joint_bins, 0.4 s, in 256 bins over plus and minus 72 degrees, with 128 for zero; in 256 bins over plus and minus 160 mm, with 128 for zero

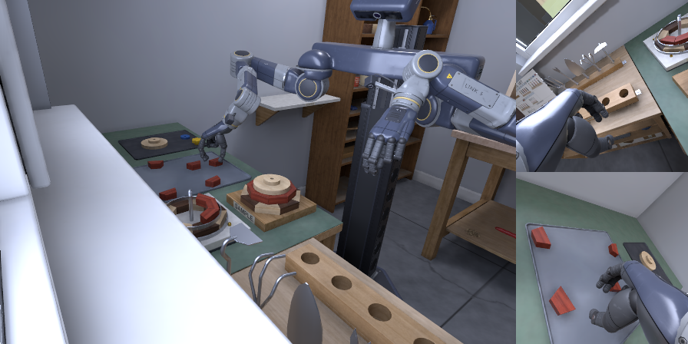R joints 74 98 -102 119 55 -87 111, 410 -376 82, 1 1 -100, 48 -88 0, 38, tips 15 21 124, 23 73 125, 6 73 125, -10 40 66, -21 39 59. L joints 59 94 -59 124 77 -97 61, 412 191 235, 0 0 -100, -100 0 0, 30, tips 15 -24 124, 24 -69 125, 7 -70 125, -10 -40 66, -22 -39 59. Torso joints 481. Base. Camera 1125 443 533, -69 -59 -42, -66 75 4

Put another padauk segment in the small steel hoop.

144 128 123 128 134 117 154 99 128 128 128 128 128 128 128 128 128 128 128 128 128 128 128 128 128 128 128 128 128 128 81 128 128 128 128 128 128 128 128 128 128 128 128 128 128 128 129 128 128 128
